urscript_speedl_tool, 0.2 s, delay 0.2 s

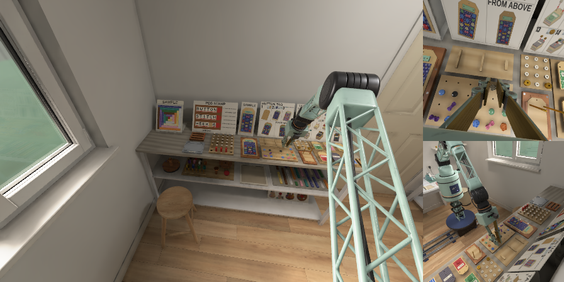R 575 759 999, 5 92 39, 99 0 -14, 20. Base. Camera 821, 0 59 81, 100 0 0

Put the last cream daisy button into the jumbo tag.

speedl(in_tool([-0.004, -0.179, -0.009, 0.00, 0.00, 0.00]), a=5)
rq_move(232)
set_base([0.000, 0.000, 0.00])
